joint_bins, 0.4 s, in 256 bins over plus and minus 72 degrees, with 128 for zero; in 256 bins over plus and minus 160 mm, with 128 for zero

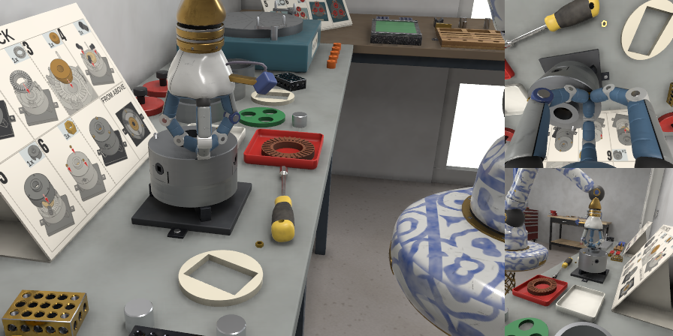R joints 9 21 22 104 -13 56 -34, 501 55 116, 4 -5 -100, 61 80 -1, 4, tips 0 -9 133, 10 6 132, -9 5 133. Torso joints 450. Base. Camera 264 733 426, 21 -88 -42, -97 -24 0

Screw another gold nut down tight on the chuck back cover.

114 127 112 128 134 127 206 1 128 128 128 128 128 128 128 128 128 128 128 128 128
